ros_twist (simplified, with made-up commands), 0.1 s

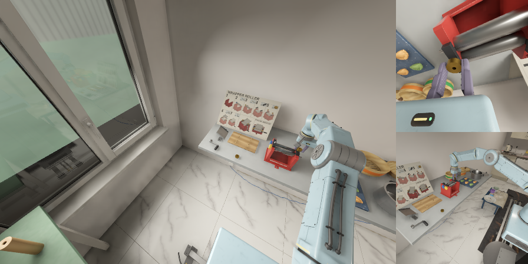R 762 -34 144, 0 0 -100, 18 98 0, 27. Base. Camera 13 226 749, 64 37 -67, 50 -87 0

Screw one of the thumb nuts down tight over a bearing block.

twist: {linear: {x: 0.017, y: -0.021, z: 0.000}, angular: {x: 0.00, y: -0.01, z: -2.06}}
gripper: {position: 0.022}
cmd_vel: {linear: {x: 0.000, y: 0.000}, angular: {z: 0.00}}
